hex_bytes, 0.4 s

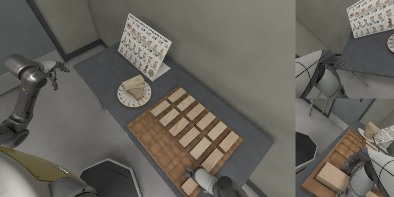R 230 825 31, -1 100 -1, -65 0 76, 55, tips 13 15 134, 26 88 135, 7 86 135, -11 44 71. L -458 638 504, 0 100 -1, -11 -1 -99, 104, tips 9 10 133, 25 -112 135, 6 -113 135, -11 -113 131. Base. Camera 1587, 0 86 52, 100 -1 0

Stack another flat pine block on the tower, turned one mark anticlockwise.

7FE80288080080080091D8018277FB7F97B68008067E07FC800800800800800800800800800000800800800800800800800800800800800800800800800
